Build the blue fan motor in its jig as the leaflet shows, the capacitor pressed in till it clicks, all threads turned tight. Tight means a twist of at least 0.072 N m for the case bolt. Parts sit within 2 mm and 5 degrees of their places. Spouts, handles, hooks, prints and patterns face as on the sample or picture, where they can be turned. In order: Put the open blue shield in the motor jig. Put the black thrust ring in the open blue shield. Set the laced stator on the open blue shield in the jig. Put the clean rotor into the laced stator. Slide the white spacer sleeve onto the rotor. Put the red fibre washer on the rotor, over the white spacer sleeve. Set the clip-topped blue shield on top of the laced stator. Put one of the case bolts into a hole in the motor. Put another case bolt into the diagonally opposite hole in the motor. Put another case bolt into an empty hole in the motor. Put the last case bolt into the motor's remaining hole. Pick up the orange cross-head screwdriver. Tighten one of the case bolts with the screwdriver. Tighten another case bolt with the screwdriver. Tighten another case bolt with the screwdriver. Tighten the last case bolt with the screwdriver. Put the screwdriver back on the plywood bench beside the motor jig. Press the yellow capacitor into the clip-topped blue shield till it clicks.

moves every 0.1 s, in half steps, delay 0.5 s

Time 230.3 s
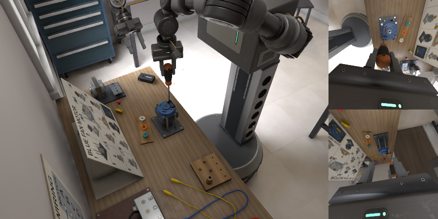C547 R465656484537573442584500554051e450600588 L498659446500600500406500465032e537570400

L502504499502606499500e507486507
L502502499500612500500
L500502500500614500500
L500502500500614500500
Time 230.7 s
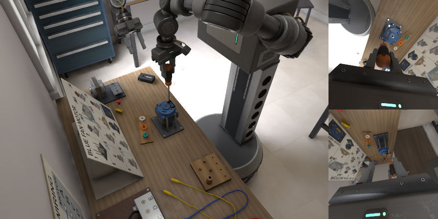C547 R465656484537573442584500554051e450599588 L498659446500600500420500440032e536571400

L500502500500614500500e507484512
L502502499500614500500
L502502499500614500500
L500502500500614500500e506484513
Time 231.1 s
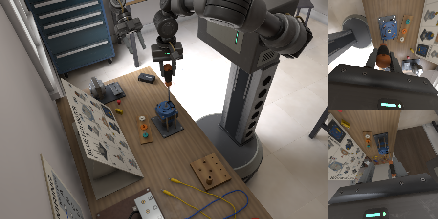C547 R465656484537573442584500554051e450600588 L498659446500600500400500508032e538568402

L500502500500612500500
L500502500500612500500
L500502500500614500500e505484516
L499502498500614500500
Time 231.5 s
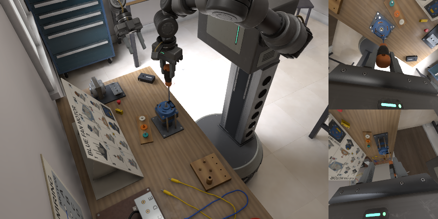C547 R465656484537573442584500554051e450600588 L498659445500600500438500578032e539565404

L500502500500614500500
L500502500500614500500e506486517
L498502501500612500500
L498502501500614500500
